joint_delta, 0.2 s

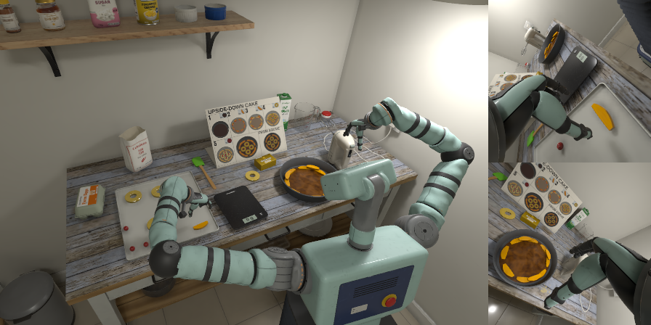R joints 137 82 -76 108 -118 113 -159, 470 -203 341, 0 0 -100, 100 0 0, 81, tips 13 -10 103, 18 89 104, 3 90 105. L joints 65 108 -56 101 159 -71 -56, 472 400 99, 16 5 -99, -27 96 0, 49, tips 13 2 104, 13 -81 105, 6 -37 62. Torso joints 164. Base. Camera -312 472 964, 75 -23 -62, -27 -96 4

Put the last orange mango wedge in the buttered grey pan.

R505491500500497505505500 L496503497494510499487501t500500500i500499500m500500499 B500499500
